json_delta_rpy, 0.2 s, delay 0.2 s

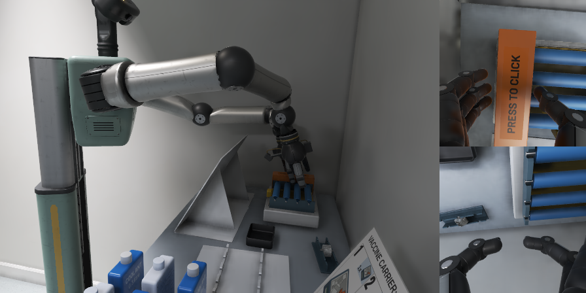R 671 -238 161, 33 -12 -94, 42 91 4, 27, tips 0 -23 129, 23 103 129, 0 21 131, -23 103 129. L 740 -26 109, 27 -11 -96, -44 -90 -2, 62, tips 0 40 145, 23 -44 146, 0 -39 147, -23 -39 147. Base. Camera 195 -1103 499, 21 95 -23, 98 -21 3

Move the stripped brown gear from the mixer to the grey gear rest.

{"right": {"grip": 0.21}, "left": {"grip": 0.48}}
